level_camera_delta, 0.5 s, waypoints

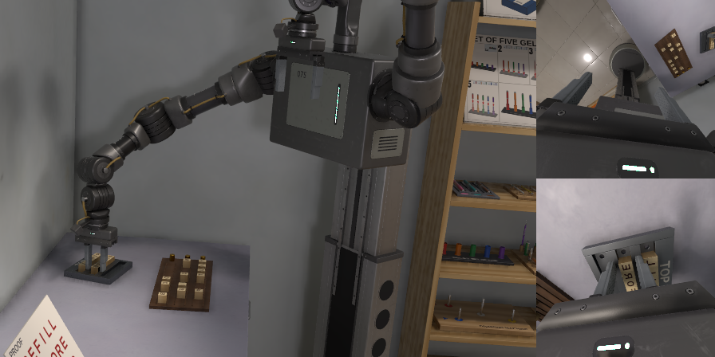R -437 777 1915, 0 100 0, -97 0 24, 34. L 82 184 1609, 0 100 0, -64 0 77, 110. Camera 1562, 2 24 97, 100 -8 0

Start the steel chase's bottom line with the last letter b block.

R504479497500500500495 L500500500500500500500
